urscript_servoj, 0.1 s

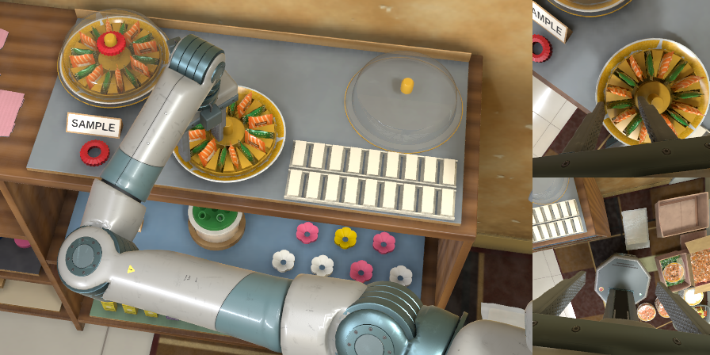R joints 114 5 -68 110 -59 103 -66, 357 65 1145, 0 0 -100, 0 -100 0, 128. L joints -42 71 60 110 77 -107 67, 341 692 888, 4 9 -100, 91 -42 0, 60. Torso joints 610. Base. Camera -352 167 2213, 44 25 -86, 47 -88 -1
servoj([1.9827, 0.0879, -1.1789, 1.9271, -1.0243, 1.7914, -1.1574]) # right
rq_move(0) # right
servoj([-0.7412, 1.2467, 1.0526, 1.9144, 1.3377, -1.8760, 1.1689]) # left
rq_move(135) # left
set_torso([0.610])
set_base([0.000, 0.000, 0.0000])

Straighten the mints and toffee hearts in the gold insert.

servoj([-0.7412, 1.2478, 1.0525, 1.9109, 1.3385, -1.8762, 1.1666]) # left
rq_move(141) # left
set_base([0.000, 0.000, 0.0003])
